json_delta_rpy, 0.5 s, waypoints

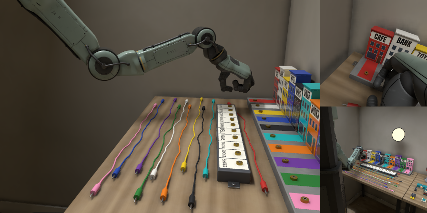R 792 -191 64, 22 25 -94, 78 -62 1, 9, tips 22 36 129, 24 76 131, 8 52 89, -13 49 80. Base. Camera 12 -1022 330, 46 84 -28, 88 -48 -1

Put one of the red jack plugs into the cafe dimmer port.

{"arm": {"position": {"x": -3.9, "y": 3.6, "z": -16.3}, "rotation": {"roll": 1.9, "pitch": -1.9, "yaw": 8.8}, "thumb": {"thumb_x": 0.0, "thumb_y": 0.6, "thumb_z": 0.7}, "index": {"index_x": 0.3, "index_y": 0.3, "index_z": -0.6}, "middle": {"middle_x": 0.0, "middle_y": 0.0, "middle_z": 1.2}, "ring": {"ring_x": 0.0, "ring_y": -1.0, "ring_z": 0.2}}}
